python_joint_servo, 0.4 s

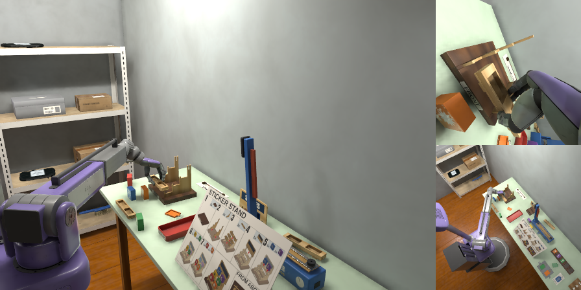R joints -50 87 226 -48 -79 44, 625 467 95, 6 -48 -88, 100 5 5, 31, tips 15 24 122, 21 70 123, 4 69 123, -13 63 120, -28 65 108. Torso joints 616. Base. Camera -24 -949 797, 55 77 -31, 82 -58 1
arm.servo_j([-0.877, 1.511, 0.226, -0.831, -1.384, 0.776])
arm.gripper.move(0.031)
arm.move_thumb(0.015, 0.024, 0.122)
arm.move_index(0.021, 0.070, 0.123)
arm.move_middle(0.004, 0.069, 0.123)
arm.move_ring(-0.013, 0.063, 0.120)
arm.move_little(-0.028, 0.065, 0.108)
torso.move(0.616)
base.move(0.000, 0.000, 0.000)

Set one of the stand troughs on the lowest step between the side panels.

arm.servo_j([-0.862, 1.499, 0.274, -0.806, -1.399, 0.799])
arm.gripper.move(0.016)
arm.move_thumb(0.017, 0.046, 0.114)
arm.move_index(0.020, 0.055, 0.120)
arm.move_middle(0.004, 0.059, 0.120)
